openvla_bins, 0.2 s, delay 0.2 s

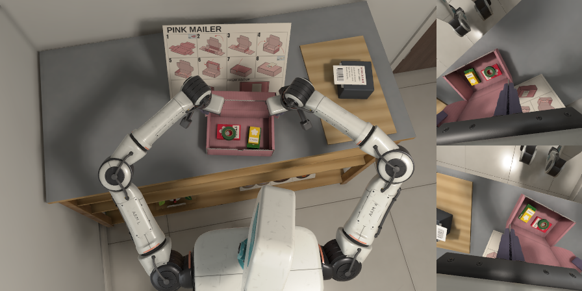R 198 -111 1307, -6 11 99, -96 26 -9, 2. L -41 -116 1306, 6 11 99, -95 -30 9, 2. Base. Camera 1373, 0 -32 -95

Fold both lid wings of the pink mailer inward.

125 141 131 157 133 146 0 131 140 132 157 124 110 0 128 128 128
